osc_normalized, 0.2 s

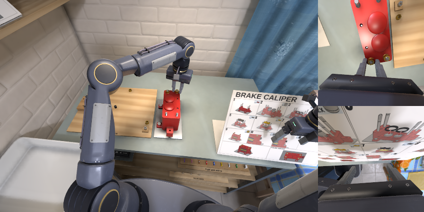R 383 -420 967, 0 1 -100, 12 -99 -1, 92. L 571 29 966, 0 0 -100, 17 99 0, 25. Base. Head 12 50. Camera 48 15 1461, 62 13 -77, 20 -98 0

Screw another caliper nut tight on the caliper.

[0.000, 0.000, 0.000, 0.000, 0.000, 0.000, -0.67, 0.000, 0.000, 0.000, 0.001, 0.001, 0.688, 0.55, 0.000, 0.000, 0.000, 0.000, 0.000]
